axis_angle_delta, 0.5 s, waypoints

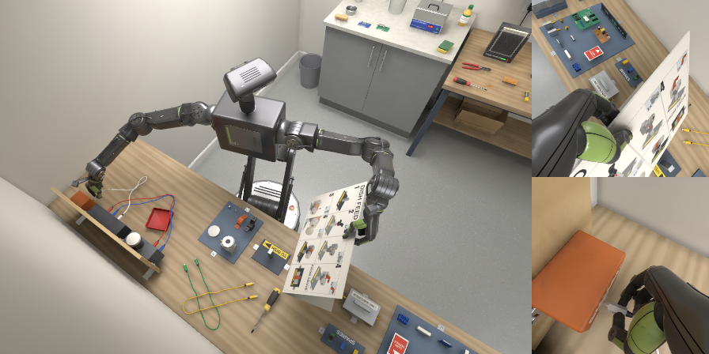R 460 -708 59, 37 18 -91, -17 -95 -26, 1, tips 18 35 106, 19 56 108, 7 46 62, -10 44 55, -22 42 50. L 414 502 404, 22 -66 -72, -49 -71 50, 0, tips 22 -46 121, 23 -59 124, 6 -52 122, -10 -43 56, -22 -42 51. Base. Camera 823 412 1364, -48 -22 -85, -33 94 -5

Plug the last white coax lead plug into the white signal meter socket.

right position: 0.7 -0.1 0.1; rotation: 0.06 -0.99 0.12 0.2; gripper: 0.0; thumb: 0.4 2.8 -2.1; index: 0.6 -2.6 -2.3; middle: 0.0 -0.1 0.1; ring: 0.0 0.0 0.0; little: 0.1 0.1 0.0
left position: -0.1 0.0 0.1; rotation: -1.00 0.02 0.01 0.4; thumb: -0.3 -4.0 -3.3; index: -0.4 2.6 -1.4; middle: -0.2 1.8 -1.2; ring: 0.0 -0.1 0.0; little: 0.1 0.1 0.1
base: 0.0 0.0 0.0
